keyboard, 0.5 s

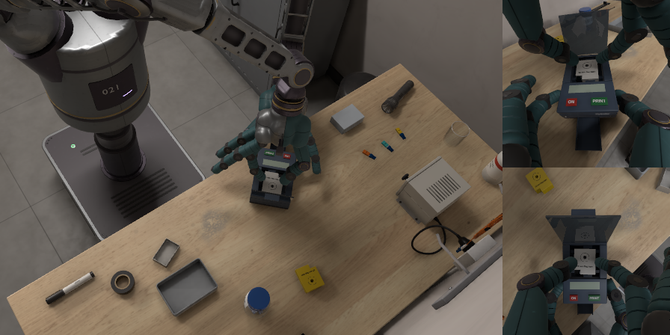R 157 1237 665, -5 93 -36, -99 0 16, 40, tips 0 -35 232, 37 164 206, 0 32 235, -37 164 206. L 176 1288 742, -7 54 -84, -98 11 15, 113, tips 0 75 232, 37 -124 232, 0 -67 234, -37 -124 232. Camera 1333, 7 87 49, 100 -7 0

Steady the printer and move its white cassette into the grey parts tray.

R> f6 w1 x2 middle 0 -2 0 L> x15
